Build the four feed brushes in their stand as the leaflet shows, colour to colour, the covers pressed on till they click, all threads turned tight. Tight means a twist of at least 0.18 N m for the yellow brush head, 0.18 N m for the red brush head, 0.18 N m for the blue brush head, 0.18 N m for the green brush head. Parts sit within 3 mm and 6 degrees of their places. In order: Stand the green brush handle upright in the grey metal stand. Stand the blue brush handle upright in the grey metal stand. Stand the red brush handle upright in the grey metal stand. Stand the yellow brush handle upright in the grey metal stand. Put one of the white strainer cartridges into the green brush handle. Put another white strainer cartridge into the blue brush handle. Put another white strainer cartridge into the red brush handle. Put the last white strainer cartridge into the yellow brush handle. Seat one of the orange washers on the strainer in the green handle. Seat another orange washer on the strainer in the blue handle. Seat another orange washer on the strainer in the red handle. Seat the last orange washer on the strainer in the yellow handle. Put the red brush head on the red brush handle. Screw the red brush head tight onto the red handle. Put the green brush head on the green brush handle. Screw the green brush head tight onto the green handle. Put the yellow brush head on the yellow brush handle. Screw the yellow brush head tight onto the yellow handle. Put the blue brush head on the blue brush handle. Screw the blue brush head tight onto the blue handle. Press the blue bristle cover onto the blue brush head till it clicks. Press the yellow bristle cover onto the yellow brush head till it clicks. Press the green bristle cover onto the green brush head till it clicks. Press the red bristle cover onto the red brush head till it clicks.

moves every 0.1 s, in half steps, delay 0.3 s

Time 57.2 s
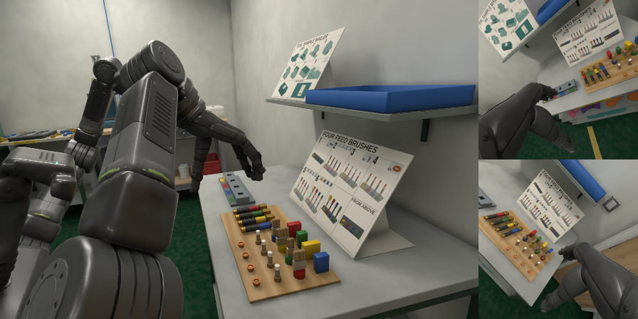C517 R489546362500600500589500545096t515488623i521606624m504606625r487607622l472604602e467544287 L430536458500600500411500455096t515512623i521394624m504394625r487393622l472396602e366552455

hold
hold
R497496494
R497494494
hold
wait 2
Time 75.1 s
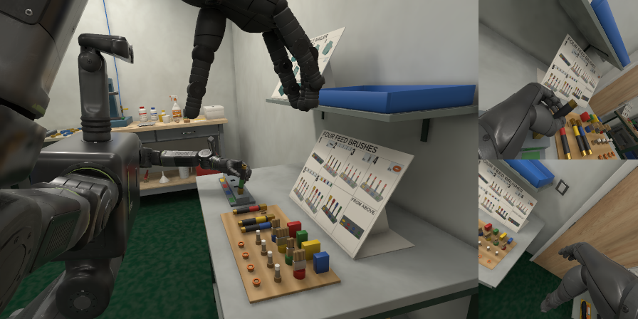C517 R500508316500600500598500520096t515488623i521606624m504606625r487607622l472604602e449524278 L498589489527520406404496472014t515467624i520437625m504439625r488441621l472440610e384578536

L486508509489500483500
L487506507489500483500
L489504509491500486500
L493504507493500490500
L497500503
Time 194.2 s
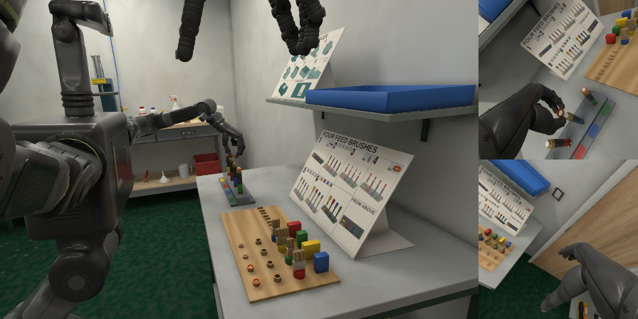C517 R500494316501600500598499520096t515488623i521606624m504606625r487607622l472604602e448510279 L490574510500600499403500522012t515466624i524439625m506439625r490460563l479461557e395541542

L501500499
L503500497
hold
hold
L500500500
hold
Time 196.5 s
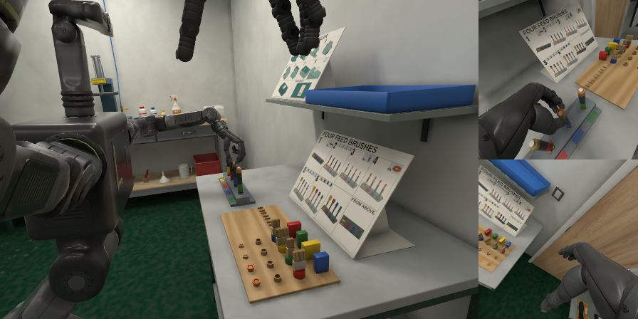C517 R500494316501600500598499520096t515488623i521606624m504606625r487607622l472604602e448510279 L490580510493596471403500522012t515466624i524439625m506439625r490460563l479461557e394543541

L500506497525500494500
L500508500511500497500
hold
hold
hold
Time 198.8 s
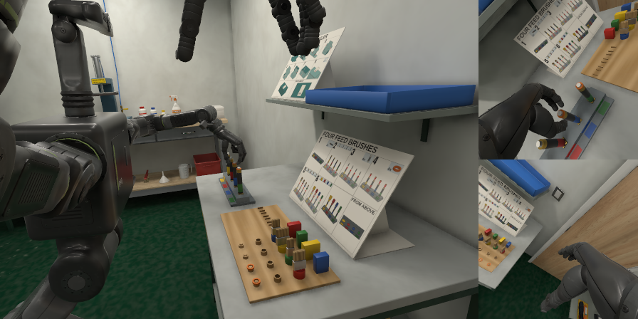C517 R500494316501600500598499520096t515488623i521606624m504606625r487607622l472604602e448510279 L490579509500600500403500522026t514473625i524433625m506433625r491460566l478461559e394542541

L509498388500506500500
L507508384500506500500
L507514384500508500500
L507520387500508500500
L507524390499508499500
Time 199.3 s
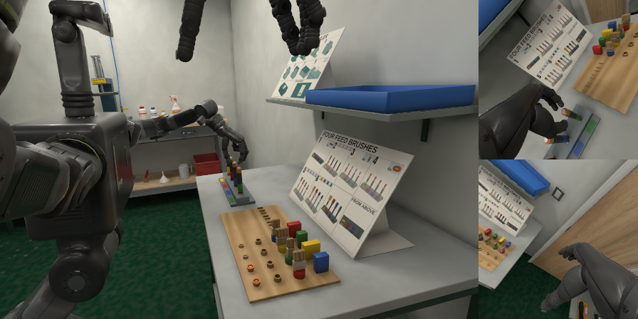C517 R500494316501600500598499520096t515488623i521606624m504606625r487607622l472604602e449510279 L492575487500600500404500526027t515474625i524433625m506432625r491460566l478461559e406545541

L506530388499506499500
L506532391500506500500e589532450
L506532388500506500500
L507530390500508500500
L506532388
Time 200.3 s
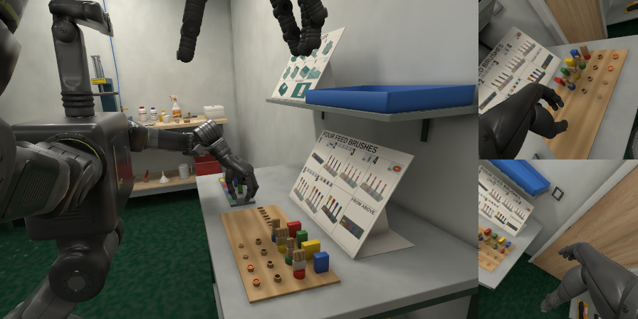C517 R500494316501600500598499520096t515488623i521606624m504606625r487607622l472604602e448510279 L496589432499600501407499537027t515474625i524433625m506432625r491460566l478461559e449562516

L506530391500506500500
L506530391499506499500
L504530392499506499500
L505532398499506499500
L503534419499506499500
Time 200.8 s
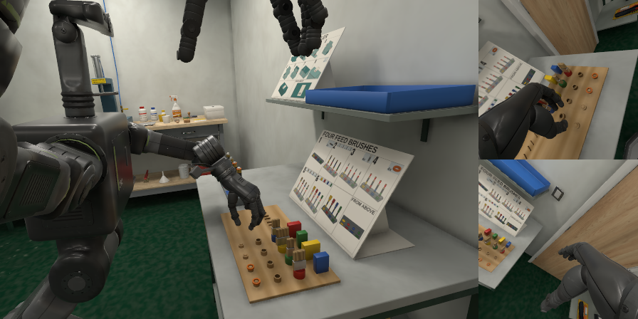C517 R500494316501600500598499520096t515488623i521606624m504606625r487607622l472604602e449510279 L498597405499600501410499543027t515474625i524433625m506432625r491460566l478461559e463568494

L501536445e505510452
L501522476
L500508492
hold
hold
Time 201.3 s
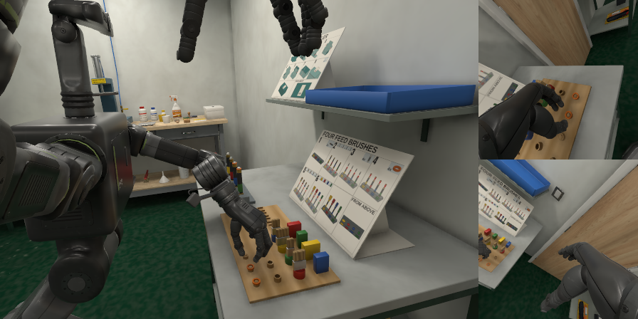C517 R500494316501600500598499520096t515488623i521606624m504606625r487607622l472604602e449510279 L499605385500600500411499547027t515474625i524433625m506432625r491460566l478461559e468572475

hold
hold
hold
L497498506
hold
hold
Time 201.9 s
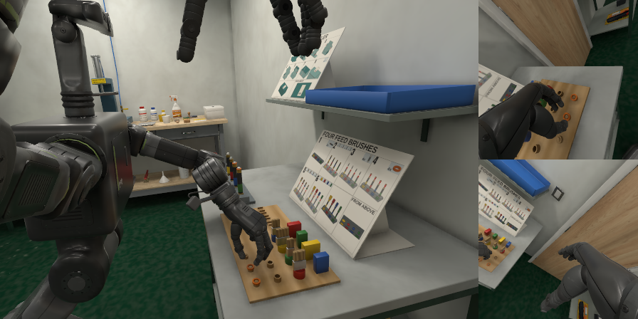C517 R500494316501600500598499520096t515488623i521606624m504606625r487607622l472604602e449510279 L499606384500600500411500546027t515474625i524433625m506432625r491460566l478461559e468572474

hold
L499516501
L500534500t500496500i499503500m500503500
L499538501t500494500i500506500m500505500
L499524501t500494500m500505500
L499510501t500495500i500506500m500505500
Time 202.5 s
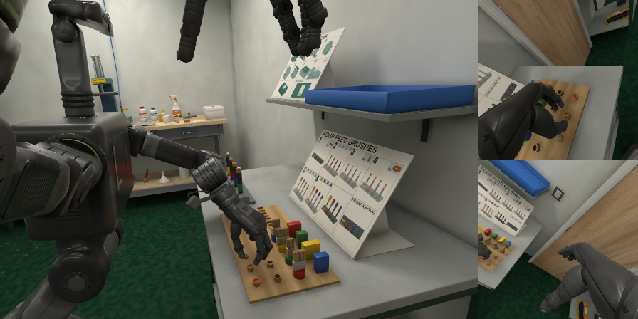C517 R500494316501600500598499520096t515488623i521606624m504606625r487607622l472604602e449510279 L499606385500600500411500547027t515474625i524433625m506432625r491460566l478461559e468573474

L499504501t500495500i500506500m500505500
Lt500497500i500506500m500505500
Lt500497499i499502499m500501499
Lt500496499i499502499m500501499r500500499l500500499
Lr500500498l500500498
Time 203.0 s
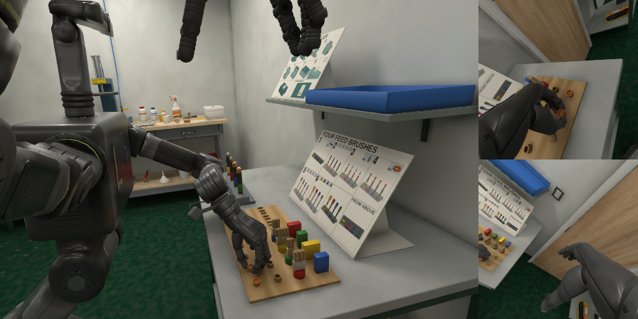C517 R500494316501600500598499520096t515488623i521606624m504606625r487607622l472604602e449510279 L499612385500600500411500547013t515468625i524440626m506439626r491460566l478461559e466576474

hold
Lr499499498
hold
L500484503
L500462506
L499442521500500500500
L495440545500498500500
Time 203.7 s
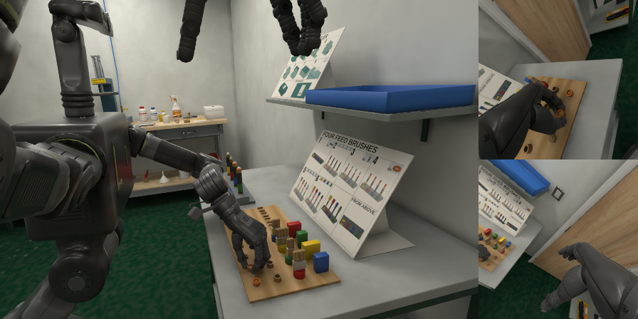C517 R500494316501600500598499520096t515488623i521606624m504606625r487607622l472604602e449510279 L499612385500600500411500546012t515467625i524441626m506439626r490459563l478461557e466576474

L494446575500496500500
L491456601500494500500e485476584
L491460617500494500500e474474601
L491462620501494501500
L490464619501494501500
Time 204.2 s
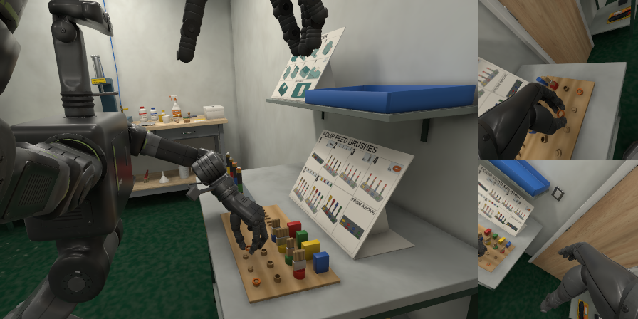C517 R500494316501600500598499520096t515488623i521606624m504606625r487607622l472604602e449510279 L498601392500600500411500545012t515467625i524441626m506439626r490459563l478461557e467571481

L490462619501494501500
L489464620500494500500
L490462622500494500500
L490464622499494501500e422462591
L491464620500494503500e416458589
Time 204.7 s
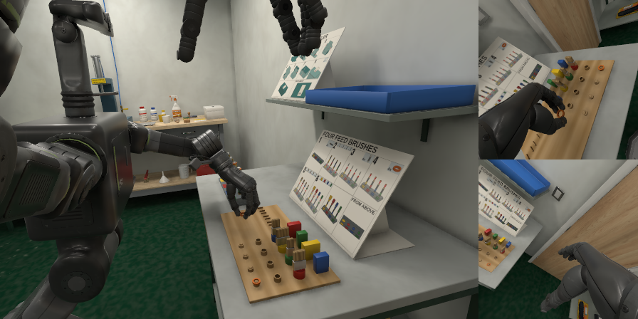C517 R500494316501600500598499520096t515488623i521606624m504606625r487607622l472604602e449510279 L496592421500600500409500541012t515467625i524441626m506439626r490459563l478461557e457566505

L491464620501494501500
L490464622500494500500
L490464622500494500500
L490464622500492500500
L491468620t502496498l501500499
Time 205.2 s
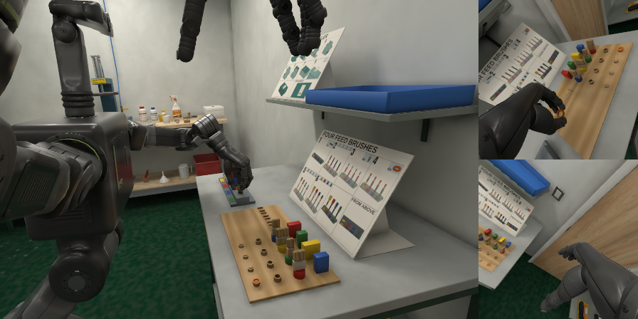C517 R500494316501600500598499520096t515488623i521606624m504606625r487607622l472604602e448510279 L493584450500600500407500536012t515467625i524441626m506439626r490459563l478461557e437557527

L491472623500494500500
L491478623500494500500
L491484623501492501500
L490490625501492501500
L490496625500494500500
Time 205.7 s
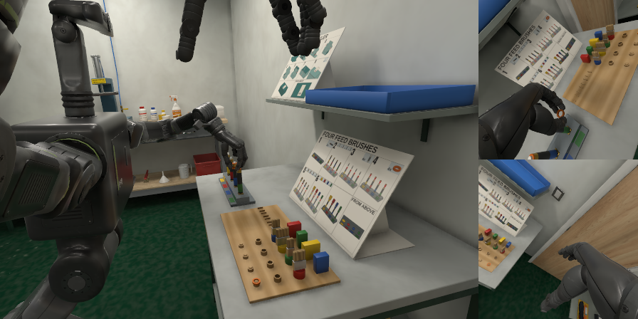C517 R500494316501600500598499520096t515488623i521606624m504606625r487607622l472604602e448510279 L491576479500600500405500531012t516467624i524441626m506439626r490459563l479461557e412548539

L490496625500494500500t500496500
L491496623500494500500
L491498612500494500500
L494504592500494500500
L496506561
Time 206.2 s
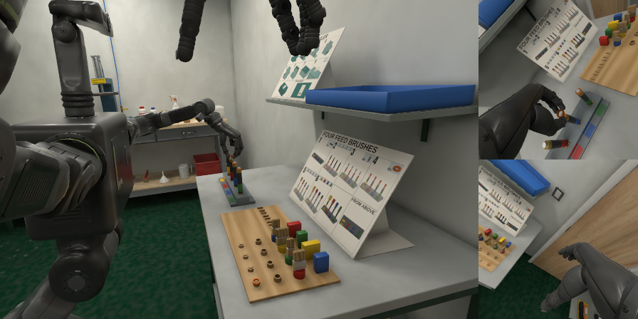C517 R500494316501600500598499520096t515488623i521606624m504606625r487607622l472604602e448510279 L488573510500600500403500526012t516467624i524441626m506439626r490459563l479461557e393540542

L499504530
hold
L500498500
hold
hold
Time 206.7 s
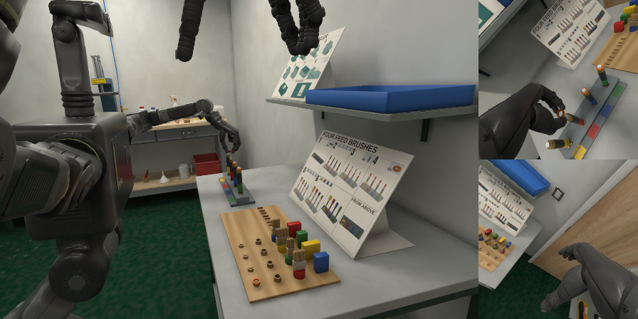C517 R500494316501600500598499520096t515488623i521606624m504606625r487607622l472604602e448510279 L486574529500600500403500522012t516467625i524441626m506439626r490459563l479461557e387537541

hold
L501500499
L503500497
hold
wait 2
L501504504489500503500
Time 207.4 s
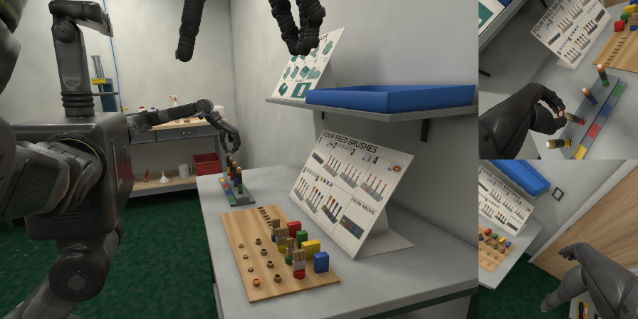C517 R500494316501600500598499520096t515488623i521606624m504606625r487607622l472604602e448510279 L486574529500600500403500522012t516467625i524441626m506439626r490459563l479461557e387537541

L503510506476500507500
L503514508468500510500
L503514508466500509500
L503512508468500507500
L503512508468500507500
L503514508468500510500
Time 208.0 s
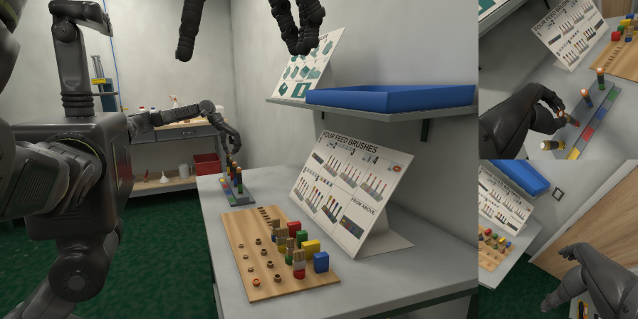C517 R500494316501600500598499520096t515488623i521606624m504606625r487607622l472604602e448510279 L487576529495599484403499522012t516467625i524441626m506439626r490459563l479461557e389538541

L503514508470500510500
L503512506480500506500
L501510501
L499506496t499496499
L497502489503500500500
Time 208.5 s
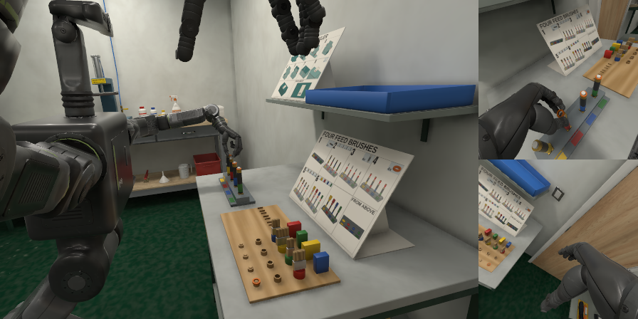C517 R500494316501600500598499520096t515488623i521606624m504606625r487607622l472604602e448510279 L487579531489591459403498523012t516467625i524441626m506439626r490459563l479461557e394542541

L497498489516500496500
L497498489530500493500
L497496492540500491500
L498498490542500491500
L499500493541500490500
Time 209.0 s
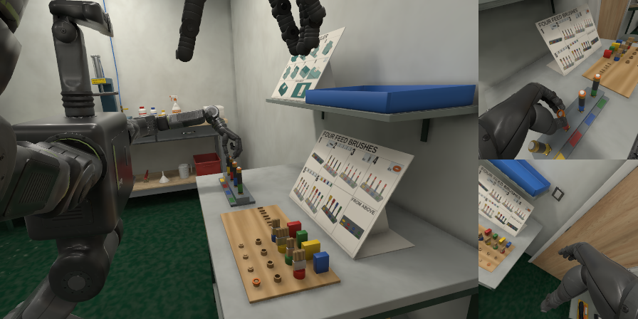C517 R500494316501600500598499520096t515488623i521606624m504606625r487607622l472604602e448510279 L487580529490592463403499523012t515467625i524441626m506439626r490459563l479461557e393542541

L499502493537500491500t502497499
L500504497525500494500
L501506499
L501506501
hold
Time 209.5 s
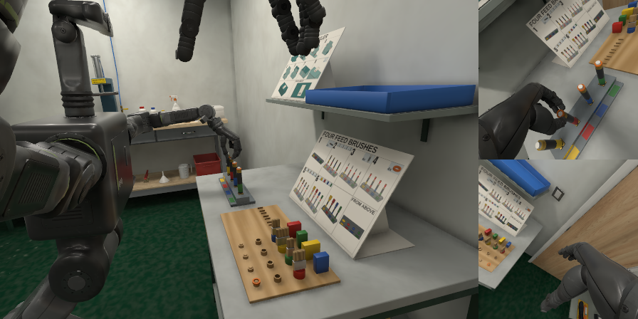C517 R500494316501600500598499520096t515488623i521606624m504606625r487607622l472604602e448510279 L486581529497600495402498522012t515467625i524441626m506439626r490459563l479461557e388538541

hold
hold
Lt500498500i500501500m500501500
Lt500501500i500501500m500501500
Li500499500m500499500
Lt500502500i500498500m500498500
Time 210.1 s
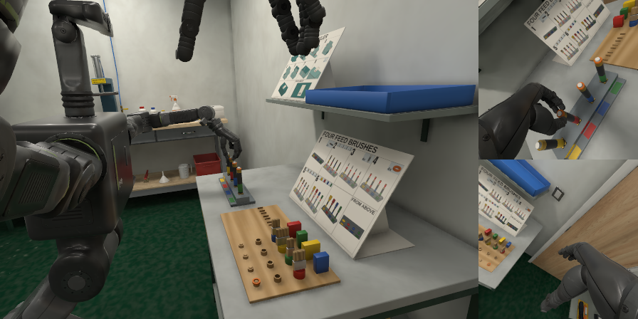C517 R500494316501600500598499520096t515488623i521606624m504606625r487607622l472604602e448510279 L486582529498600497402498522012t516467625i524441626m506439626r490459563l479461557e388538541

Lt500502500i500497500m500497500
Lt500503500i500497500m500497500
Lt500504500i500493500m500495500r500500501l500500501
Li499495499m500497499r500500502l500500502
hold
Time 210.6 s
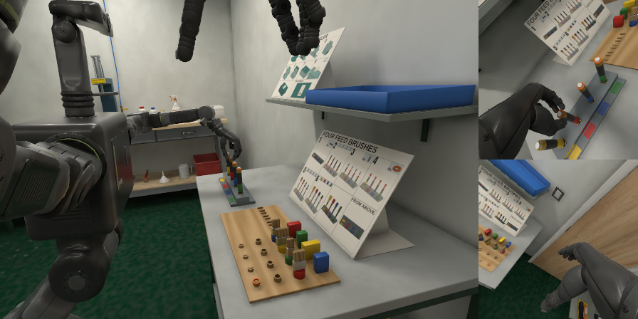C517 R500494316501600500598499520096t515488623i521606624m504606625r487607622l472604602e448510279 L486582529498600497402498522017t515470625i524439626m506437626r490459563l479461557e388538541

Lr500500502l500500502
hold
Lr500501501
hold
Ll501500500
hold
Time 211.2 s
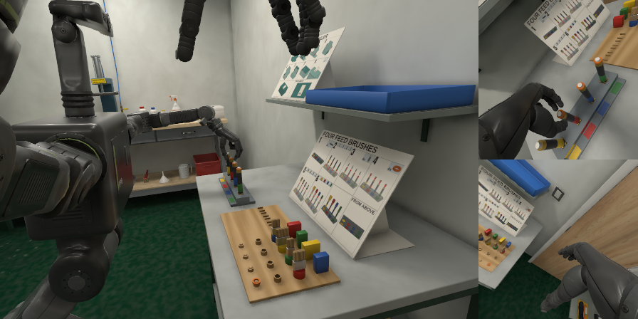C517 R500494316501600500598499520096t515488623i521606624m504606625r487607622l472604602e448510279 L486582529498600497402498522025t515474625i523433625m506433625r490460566l479461560e388538541

L501496499i500499500m500499500
L501476493
L503454477501502499500
L506454445501504499500
L509470411
L510488387500506500500e538512501
L511496380500506500500e548516499
L510498378500506500500e558520498
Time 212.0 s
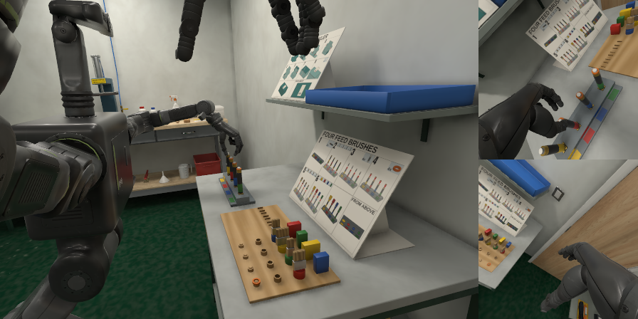C517 R500494316501600500598499520096t515488623i521606624m504606625r487607622l472604602e448510279 L487575522498600498403499524026t515474625i523432625m506432625r490460566l479461560e389538541

L511502377500506500500
L511504380500506500500
L511508380500506500500
L510514378500506500500
L510520378500506500500
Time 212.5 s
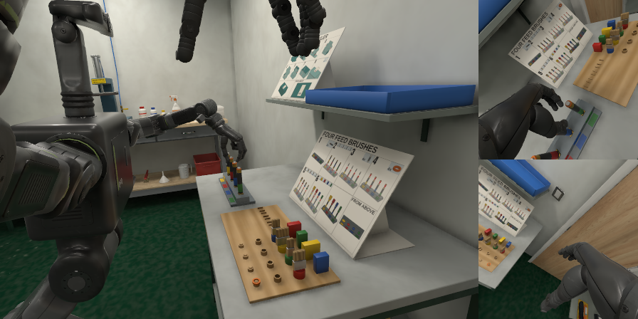C517 R500494316501600500598499520096t515488623i521606624m504606625r487607622l472604602e449510279 L490574493498600499404499528026t515474625i523432625m506432625r490460566l479461560e401543541

L510524381500506500500
L509528383500506500500e597532452
L509528383499506499500e596530442
L510530381500506497500e595532434
L509530383500506497500e593534425
